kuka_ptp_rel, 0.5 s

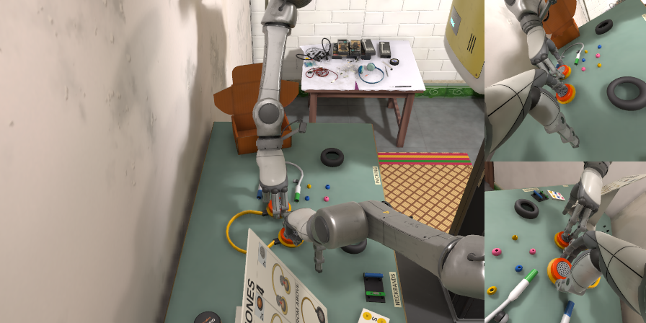R joints 78 19 -123 76 -15 10 91, 516 103 29, 0 0 -100, -4 100 0, 45, tips 14 20 134, 26 81 135, 7 81 135, -11 47 61. L joints 27 69 -74 119 39 -23 11, 456 246 39, 3 -3 -100, -50 86 -4, 104, tips 9 10 133, 26 -112 135, 7 -113 135, -11 -44 71. Torso joints 848. Camera 528 898 887, 7 -74 -67, -100 -3 -6

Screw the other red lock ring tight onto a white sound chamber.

R: PTP_REL {A1 2.01, A2 -3.94, A3 -3.09, A4 17.84, A5 24.24, A6 -50.95, A7 25.69}
R: GRIP(30.1)
R: SET_middle({middle_x -0.6, middle_y 1.0, middle_z -0.4})
L: PTP_REL {A1 -0.03, A2 -0.10, A3 -0.01, A4 -0.10, A5 -0.04, A6 -0.01, A7 -0.01}
L: GRIP(102.3)
